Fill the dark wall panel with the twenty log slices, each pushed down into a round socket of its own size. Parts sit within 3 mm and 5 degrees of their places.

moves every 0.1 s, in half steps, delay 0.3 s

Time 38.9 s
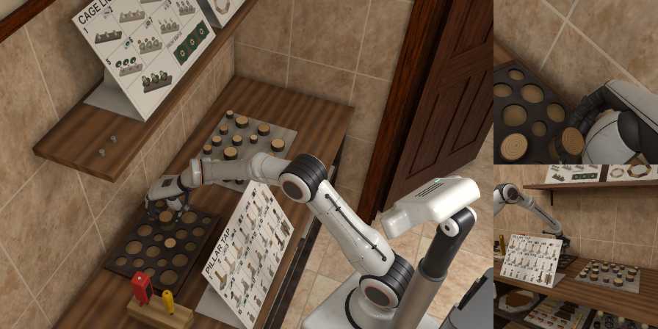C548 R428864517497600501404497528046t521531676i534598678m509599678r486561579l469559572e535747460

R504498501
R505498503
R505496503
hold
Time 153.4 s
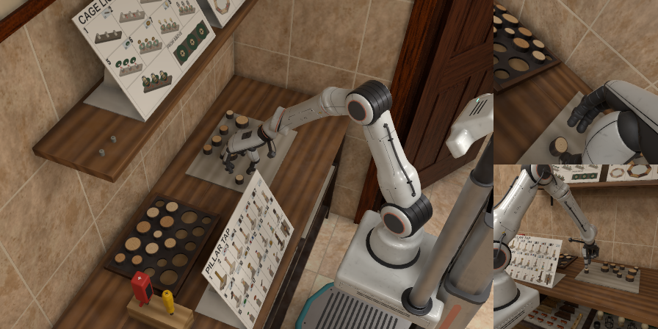C548 R494861570496600501402496520047t521533676i534600678m509601678r486557594l470555584e582728512

R505498494 B502493505
R504498495 B501494504
R505500496500502500500 B501495503
B501496503
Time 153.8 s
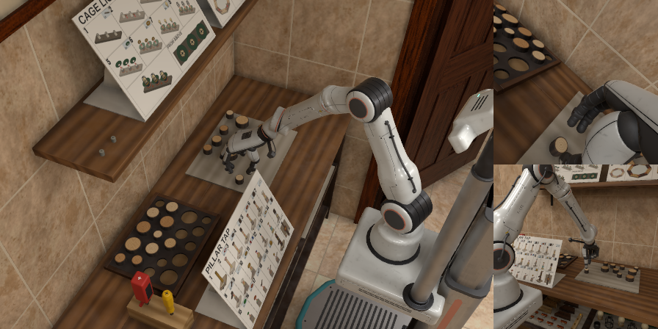C548 R494861570497600500402497521047t521533676i534600678m509601678r486557594l470555584e583727514

B501497503
R503498498 B501498502
B500498501
hold
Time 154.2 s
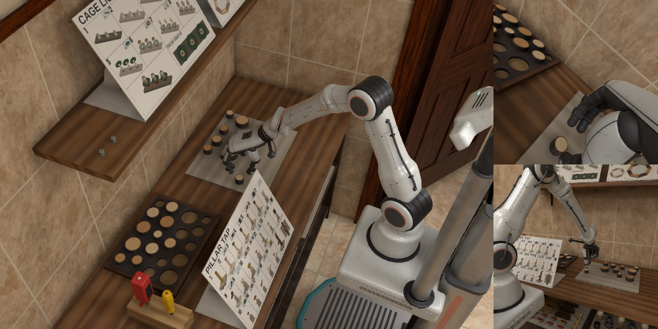C548 R494861570496600501402496521047t521533676i534600678m509601678r486557594l470555584e583727515

hold
hold
R497520495t500501501i500496500m500497500
R494542495t500504501i500494500m500495500
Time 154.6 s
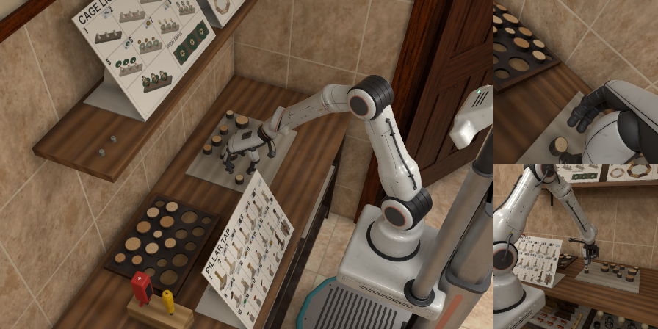C548 R494861570497600501402497520047t521533676i534600678m509601678r486557594l470555584e583727515

R497546495t500505500i500494500m500495500
R499534498t500506500i500493500m500494500
R502520499t500506500i500494500m500494500
R502510499t500505500i500493500m500494500
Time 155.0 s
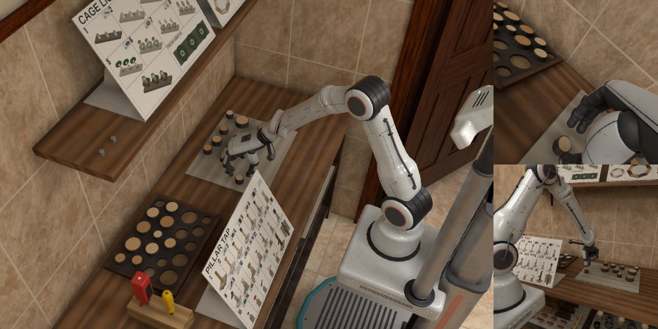C548 R493866569497600500402497520043t521534677i534597678m509598678r486557594l470555584e581729517

Rt500506500i500493500m500494500
Rt500501500i500498500m500494500
Rt500504499i499497499m500499499r500500499
Rt500509497i499496498m500498498r500500497l500501498
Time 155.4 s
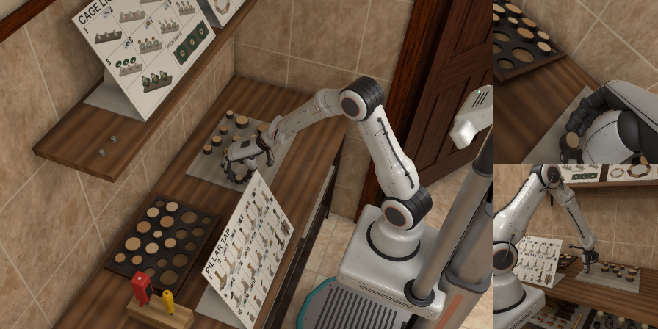C548 R493872569497600500402497520028t522541677i534589679m509591678r486557594l470555584e578731519

R502494499t501511497i499495498m500497498r500500496l501501496
R502474499r500500496
R500452497500498500500t501510498i499494499m499495499r500500496l501501496
R498450494500490500500m499495498r500500496l501501496
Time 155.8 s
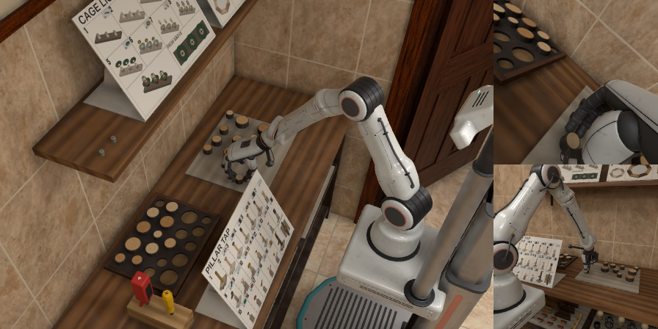C548 R493872569497600500402497520026t521541677i534587678m509589678r486557593l470555584e578731519

R494462487500480500500t501511497i499493498m499494498r500500496
R487472475500472500500t501513497r500501496l500501497
R479476463500466500500i499493498m500494498r500501496l500501497
R475482454499464498500r500501496l500501497
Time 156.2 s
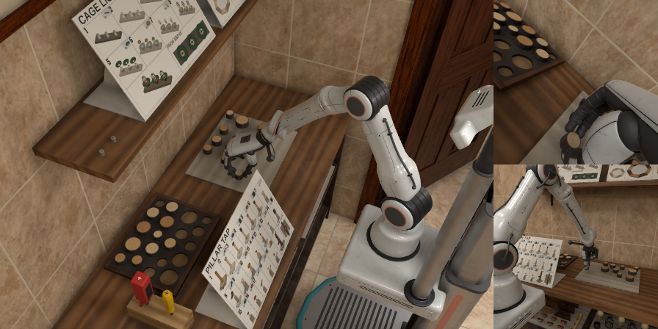C548 R493864569496600501402496517024t521542677i534587679m509589678r486557588l470557579e581728516

R474486452497464500500r499501496l500501497
R472490454498464501500r499501497
R472494454498464501500
R472498454498464501500r500502499l500501499
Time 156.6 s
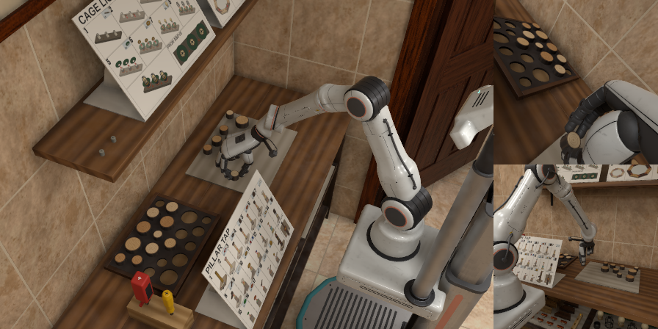C548 R488859560497600500401497490024t521543677i535586678m508589678r486558582l470558574e580728515

R472498454498464501500
R473498451497464500500
R474498452497464500500
R472500454498464501500
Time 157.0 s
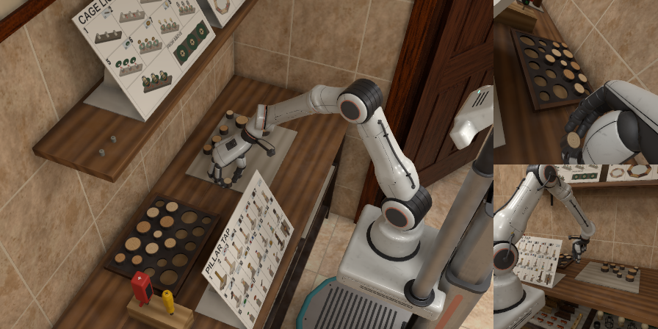C548 R482858551497600500406497466024t521543677i535586678m508589678r486559580l469559573e576730516

R471500452498464501500
R472500454497466500500
R472500454498466501500
R472502454498464501500
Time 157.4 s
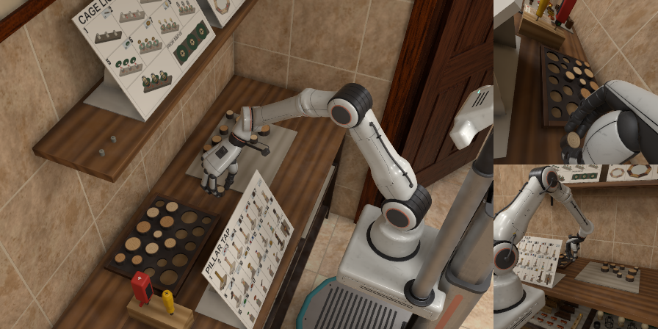C548 R475858540497600499421497439024t521543677i535586678m508589678r486560580l469560572e568736516

R472504454498464501500
R476508458497468500500
R479510463499472498500
R485512476500478500500
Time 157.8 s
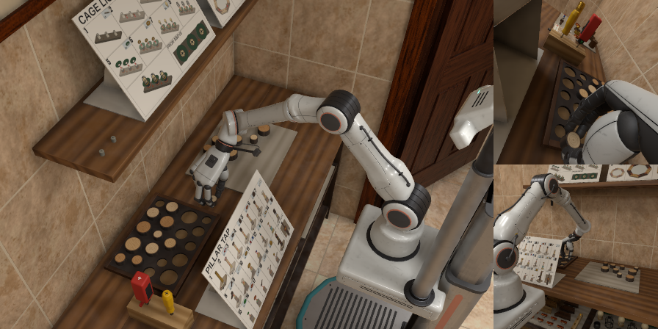C548 R468858529498600498441497420024t521543677i535586678m508589678r486560580l469560572e560742515

R492514486498484501500
R498508494
hold
hold
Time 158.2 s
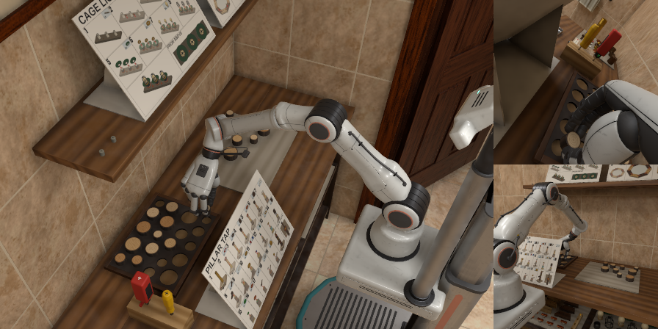C548 R464861523499600497456497410023t521543677i535586678m508589678r486560580l469560572e555748514

Rt502511497i498494498r499501499
Rt502509498i498495498m500495498
hold
hold
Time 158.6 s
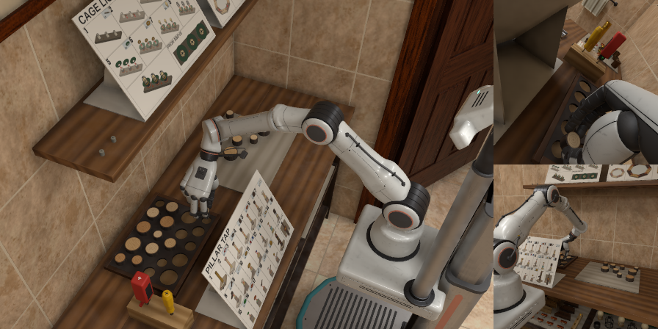C548 R464862522499600496459496409023t521543677i534586678m508589678r486560580l469560572e554749515

R501498502t501510498
hold
hold
hold
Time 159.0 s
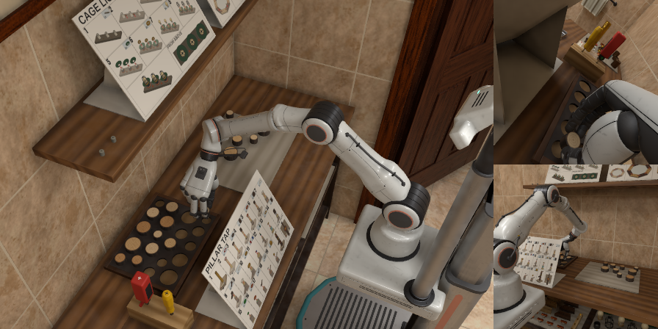C548 R464862522499600496459496409024t522542677i534586678m508588678r485561579l469560572e554749515

R504518499t500511497
R506538498
R506538498t501512497i499494498m500495498
R503522500
R503512500t501513497i499493498m500494498
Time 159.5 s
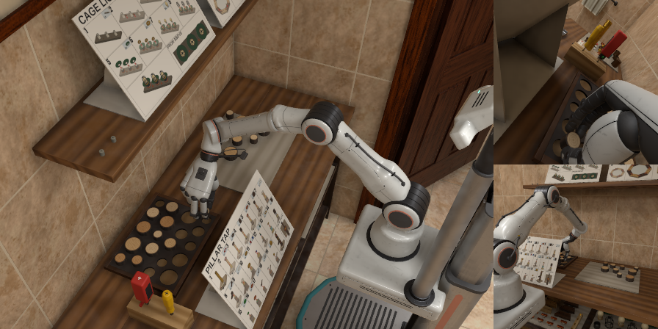C548 R464865522499600496459496409024t522542677i534586678m508588678r485561579l469560572e553750515

R502512499
R502514499
R502514499
R503508500501500502500
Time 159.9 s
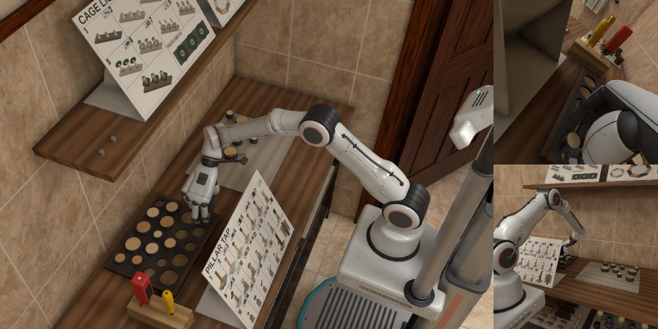C548 R464870522499600496459496409024t521542677i534586678m508588678r485561579l469560572e552753516

hold
hold
R502506499t500509498i498494498m500495498
R502504499t500503499i499498499m500498499
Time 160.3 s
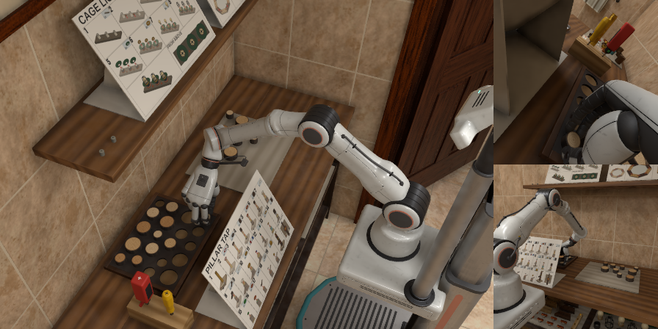C548 R464871522499600497459497409023t522543677i534586678m508589678r485561579l469560572e551753516

R503502500t500499500i500501500m500501500
R503500500t500499500i500501500m500502500
R503498500t500498500i500502500m500502500
R503492500t500497500i500502500m500502500
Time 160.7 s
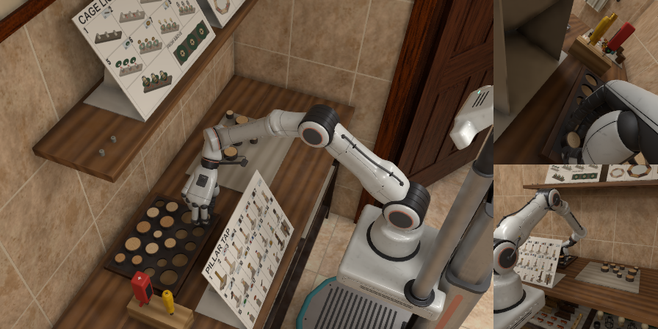C548 R464871522499600497459497409025t522542677i534588678m508590678r485561579l469560572e551753516

R503470500t500494500i500507500m500505500r500499502l500499502
R503448505500502500500t499491500i500511500m500509500
R506446525500512500500t499494500r500497509l500498506
R509458550499520498500r500498506l502497508
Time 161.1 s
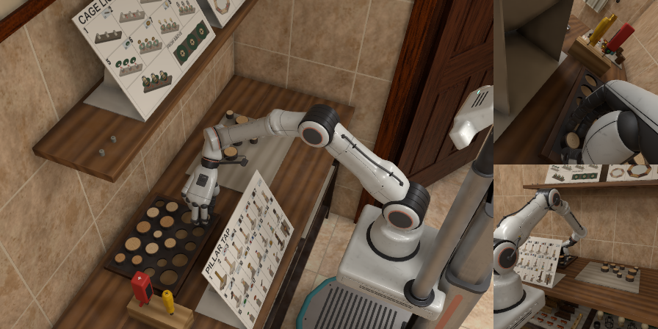C548 R464870522499600497459497409030t522540677i534590678m508592678r485561579l469560572e552753516

R511470581499528498500l501498505
R512482600500534500500r500500503l501500502
R514492610500536500500r500500503l500500502
R514496610501536502500
